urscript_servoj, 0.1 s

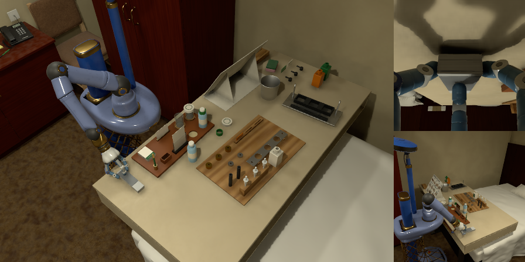R joints 114 47 53 137 -15 -1 -119, 337 -284 903, 61 0 -79, 41 86 31, 35, tips 0 -32 146, 28 17 146, -10 6 145. Torso joints 581. Base. Camera 1343 -759 2332, -47 48 -74, 75 66 -5
servoj([1.9840, 0.8205, 0.9272, 2.3837, -0.2653, -0.0094, -2.0783])
rq_move(193)
set_thumb([0.000, -0.032, 0.146])
set_index([0.028, 0.017, 0.146])
set_middle([-0.010, 0.006, 0.145])
set_torso([0.581])
set_base([0.000, 0.000, 0.0000])

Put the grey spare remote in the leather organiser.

servoj([1.9313, 0.6714, 0.9682, 2.3557, -0.1972, 0.1094, -1.9924])
rq_move(221)
set_thumb([0.000, -0.028, 0.145])
set_index([0.023, 0.012, 0.144])
set_middle([-0.010, 0.006, 0.146])
